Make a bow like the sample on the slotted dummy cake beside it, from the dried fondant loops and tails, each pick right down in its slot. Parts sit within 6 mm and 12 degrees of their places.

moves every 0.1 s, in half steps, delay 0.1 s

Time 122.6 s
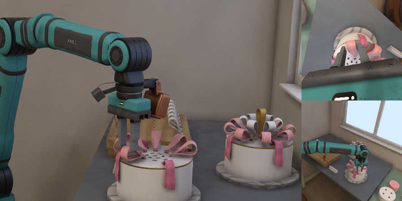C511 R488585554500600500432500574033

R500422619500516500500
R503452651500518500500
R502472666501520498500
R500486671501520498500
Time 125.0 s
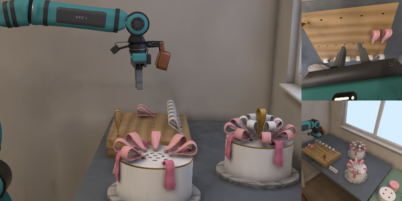C511 R491579709505600500490501600033

R502580617502516498500
R501580580502514498500
R500570546502510500500
R500548520502506500500
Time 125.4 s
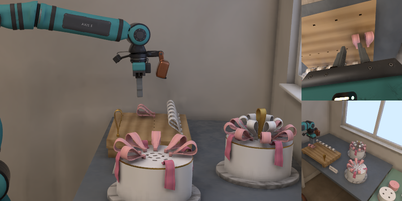C511 R492592727506600499499501600033

R500524506
hold
hold
hold
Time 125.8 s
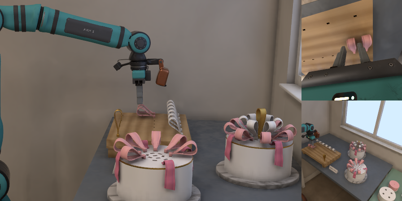C511 R492596728506600500501500600033

hold
hold
R500498498
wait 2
R498522498
R498544498
R498558498
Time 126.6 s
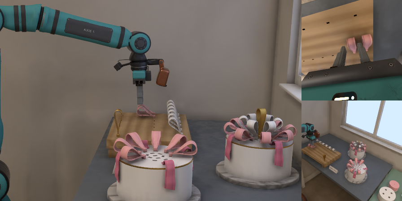C511 R492598728506600500501500600033

R500552500
R498534500
hold
hold
